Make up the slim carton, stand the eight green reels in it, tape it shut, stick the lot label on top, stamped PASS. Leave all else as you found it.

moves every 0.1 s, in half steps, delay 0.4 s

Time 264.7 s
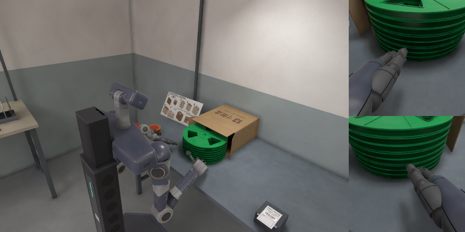C527 R536734519463588529565502576030t556604574i527644597m504654602r482645597l460623585e494737444 L493733566525588460419497442030t555396574i527356597m504347602r482355597l460377585e412737533

R486512517478474476500 L517510486525526520500
R496510525481480478500 L524510494521520518500
R498506522487486484500 L521508497516514512500
R499504514492490490500 L514504497508510507500
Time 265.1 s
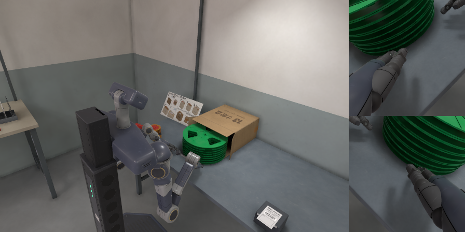C527 R531737518482598500544509589030t556604574i527644597m504654602r482645597l460623585e502736444 L491736561498598483407492463030t555396574i527356597m504347602r482355597l460377585e413735543

L505500497504504503500
R498500501 L501500497
hold
hold
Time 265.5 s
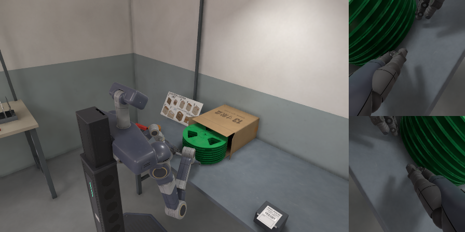C527 R531739522495599487535514593030t556604574i527644597m504654602r482645597l460622585e511734447 L495738561486599496405486473030t555396574i527356597m504347602r482355597l460377585e416731554

R501500502 L501500502
R505500504 L505500504
R509500509 L510502510
R514502513 L515502515
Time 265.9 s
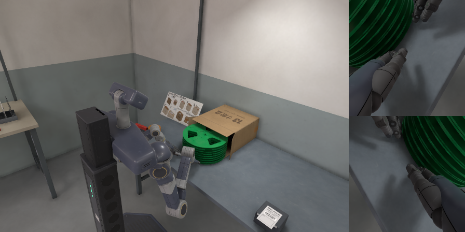C527 R531739522495599487534514593030t556604574i527644597m504654602r482645597l460622585e511734447 L495739560486599496405486474030t555396574i527356597m504347602r482355597l460377585e417731554

R518502515 L518502515
R519500517m500497502 L518500515
R521498521m499499501 L519500517
R523500521m499501499r500500501 L522500520502500499500
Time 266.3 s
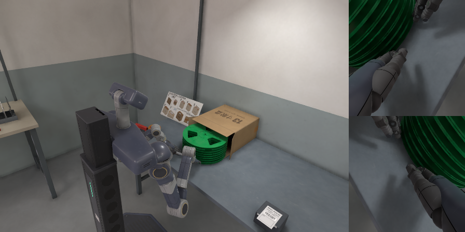C527 R532739524495599487534514593030t556604574i527644597m504654602r482645597l460622585e513733447 L497739562486599496405486473030t555396574i527356597m504347602r482355597l460377585e417731555

R525500525502502499500m499504495 L526500522501500497500e509486525
R529502528504502498500m499504494r499502498 L528502526502498495500m500497497
R530502529505502497500m499505494r499502498 L532504528502498495500m500496495
R531502531508502498500m499508491r499502498e522488506 L532502528502498495500m499496495
